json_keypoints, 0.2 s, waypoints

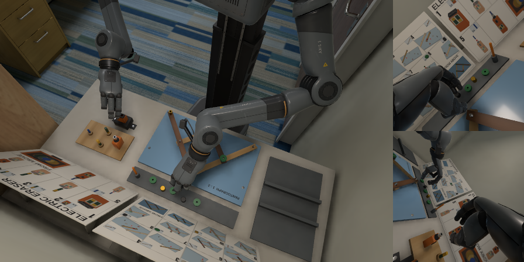R 533 -116 990, 46 11 -88, 58 72 39, 30, tips 17 23 123, 26 70 124, 6 70 124, -13 40 67. L 564 194 901, -1 -1 -100, -100 -1 1, 29, tips 17 -23 123, 26 -69 124, 6 -69 124, -13 -40 67. Base. Camera 752 357 1696, -40 -25 -88, -58 82 3
{"right": {"points": [477.5, -129.2, 1095.7, 518.7, -134.3, 980.3, 547.7, -98.4, 1000.0], "thumb": [17.0, 23.4, 123.2], "index": [25.6, 69.9, 124.4], "middle": [5.6, 70.3, 124.1], "ring": [-13.1, 40.1, 67.1]}, "left": {"points": [564.8, 194.9, 1020.5, 539.2, 194.1, 900.8, 588.3, 194.3, 900.3], "thumb": [16.9, -23.5, 123.3], "index": [25.5, -69.0, 124.1], "middle": [5.6, -69.3, 124.4], "ring": [-13.1, -40.0, 66.5]}, "base": [0.0, 0.0, 0.000]}

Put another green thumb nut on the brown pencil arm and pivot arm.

{"right": {"points": [477.3, -129.1, 1095.9, 518.3, -134.3, 980.4, 547.6, -98.1, 1000.2], "thumb": [17.1, 22.9, 123.3], "index": [25.6, 70.2, 124.4], "middle": [5.6, 70.5, 124.2], "ring": [-13.1, 40.4, 66.6]}, "left": {"points": [597.3, 178.3, 1012.4, 572.5, 175.8, 892.5, 621.0, 182.0, 892.3], "thumb": [17.3, -23.2, 123.5], "index": [25.4, -69.0, 124.1], "middle": [5.6, -68.8, 124.4], "ring": [-13.3, -40.0, 66.6]}}
